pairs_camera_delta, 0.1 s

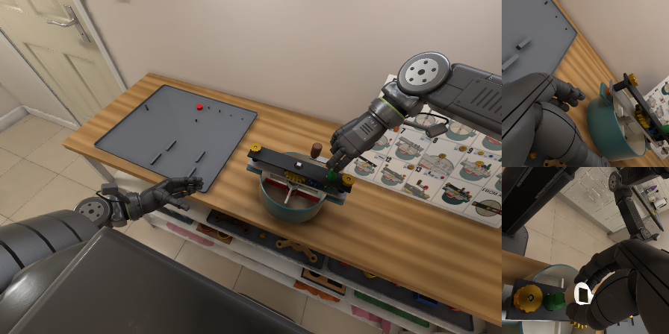R 196 -10 485, -12 45 88, -81 47 -35, 21, tips 13 23 104, 20 56 105, 5 57 105, -8 36 47, -18 35 43. L -140 63 530, 99 12 -5, -10 54 -84, 81, tips 13 10 103, 18 -89 104, 3 -90 105, -11 -90 102, -24 -88 86. Base. Camera 592, 0 -59 -81

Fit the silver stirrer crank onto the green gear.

R: position x=+0 y=+1 z=+1 rotation rx=-0.1 ry=-0.3 rz=-0.4 grip=-15 thumb thumb_x=+1 thumb_y=+14 thumb_z=-3 index index_x=-2 index_y=-10 index_z=-3 middle middle_x=+0 middle_y=-5 middle_z=-2 ring ring_x=+0 ring_y=-1 ring_z=+0 little little_x=+0 little_y=+0 little_z=+0 | L: position x=+0 y=+0 z=+0 rotation rx=+0.0 ry=-0.1 rz=+0.1 | base forward=+0 left=+0 turn_left=+0.0
